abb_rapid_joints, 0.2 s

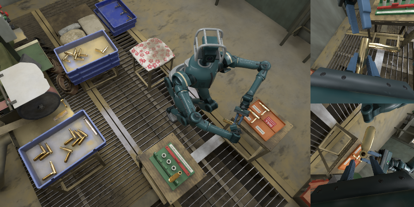R joints 90 17 -96 55 -38 81 140, 524 2 738, -37 65 -66, -82 10 56, 44. L joints 94 50 -110 116 -116 25 -2, 494 71 696, 46 -63 -63, -89 -26 -38, 27. Torso joints 128. Base. Camera 720 -884 2259, -40 26 -88, 51 86 2
T_ROB_R: MoveAbsJ [89.7,16.8,-95.5,54.6,-38.3,81.1,139.7], vmax, fine, tool0;
T_ROB_R: g_MoveTo 43.8;
T_ROB_L: MoveAbsJ [94.4,50.3,-110.1,115.7,-116.3,24.7,-2.4], vmax, fine, tool0;
T_ROB_L: g_MoveTo 26.6;
Set_torso [127.8];
Set_base [0.0,0.0,0.0];

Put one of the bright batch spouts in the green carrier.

T_ROB_R: MoveAbsJ [88.9,15.5,-95.8,56.4,-39.2,78.6,139.8], vmax, fine, tool0;
T_ROB_L: MoveAbsJ [94.4,50.5,-110.1,115.8,-116.1,24.5,-2.4], vmax, fine, tool0;
T_ROB_L: g_MoveTo 0.0;
Set_base [-0.2,-0.1,0.0];
